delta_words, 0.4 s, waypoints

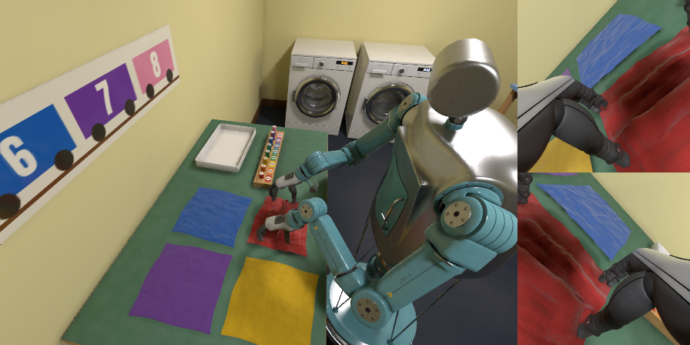R 107 779 725, 0 100 0, -98 0 20, 72, tips 15 3 126, 22 88 129, 3 92 129. L 63 779 536, 0 100 0, 98 0 -20, 77, tips 14 -2 126, 23 -94 128, 4 -94 129. Base. Camera 818, 0 66 75, 100 -1 0

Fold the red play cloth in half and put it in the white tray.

R open 24t501485497i499518496m501514497 L right 0 open 19t501515496i499488496m500488496 B500500500
